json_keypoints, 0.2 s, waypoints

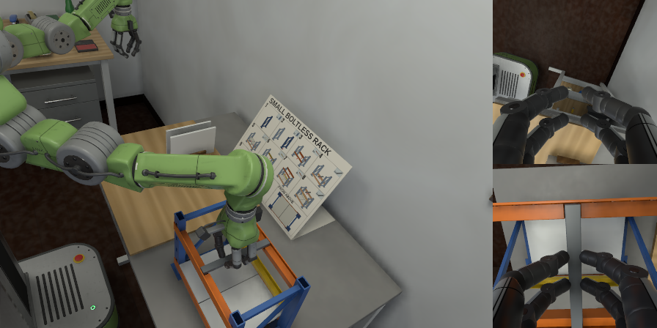R 454 -565 212, 0 0 -100, 1 100 0, 11, tips 18 -13 146, 18 13 146, -18 14 146, -18 -13 146. L 521 417 250, 0 0 -100, 96 28 0, 14, tips 18 15 147, 18 -15 147, -18 -15 147, -18 15 146. Base. Camera 178 -913 872, 46 60 -65, 85 -51 13
{"right": {"points": [454.2, -564.4, 332.2, 454.3, -580.1, 212.3, 454.5, -549.6, 212.2], "thumb": [18.5, -13.2, 145.9], "index": [18.4, 13.3, 146.1], "middle": [-18.4, 13.6, 145.7], "ring": [-18.4, -13.0, 145.9]}, "left": {"points": [520.5, 417.3, 369.9, 537.2, 421.6, 249.9, 504.3, 412.0, 249.9], "thumb": [18.4, 15.0, 146.8], "index": [18.4, -15.2, 146.8], "middle": [-18.4, -14.6, 146.8], "ring": [-18.4, 14.9, 146.4]}, "base": [0.0, 0.0, 0.000]}

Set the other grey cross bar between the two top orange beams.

{"right": {"points": [454.2, -564.5, 323.3, 454.5, -575.0, 203.4, 454.7, -555.0, 203.3], "thumb": [18.5, -0.5, 140.0], "index": [18.4, -5.1, 137.5], "middle": [-18.4, -4.3, 137.5], "ring": [-18.4, 5.3, 137.5]}, "left": {"points": [520.5, 417.2, 370.0, 536.8, 421.4, 250.0, 504.6, 411.9, 250.0], "index": [18.4, -15.1, 146.9], "middle": [-18.4, -14.5, 146.8], "ring": [-18.4, 15.1, 146.5]}, "base": [0.0, 0.2, 0.000]}
